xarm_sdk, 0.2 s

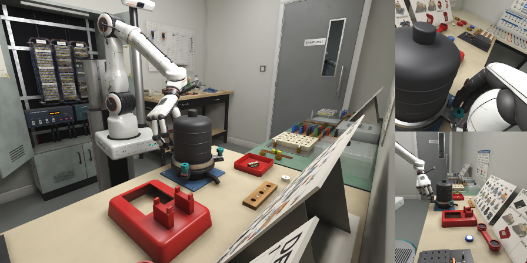R 488 37 90, 25 7 -97, 27 -96 0, 18, tips 20 47 176, 34 86 178, 9 87 177, -14 58 83, -31 58 75. Base. Camera 1123 -361 361, -74 61 -29, 63 77 1
arm.set_servo_cartesian([488.2, 37.0, 90.2, -179.8, -15.1, 15.6])
arm.set_gripper_position(114)
arm.move_thumb(20.4, 46.9, 175.9)
arm.move_index(33.7, 85.7, 178.1)
arm.move_middle(8.9, 87.3, 176.8)
arm.move_ring(-13.9, 57.9, 82.5)
arm.move_little(-30.5, 58.1, 74.8)
base.move(0.0, 0.0, 0.0)

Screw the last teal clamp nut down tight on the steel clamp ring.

arm.set_servo_cartesian([489.0, 37.9, 90.7, -180.3, -14.5, -10.8])
arm.set_gripper_position(18)
arm.move_thumb(22.4, 57.9, 172.9)
arm.move_index(32.7, 79.7, 176.1)
arm.move_middle(8.9, 84.3, 175.8)
arm.move_ring(-13.9, 59.9, 80.5)
arm.move_little(-30.4, 58.8, 72.6)
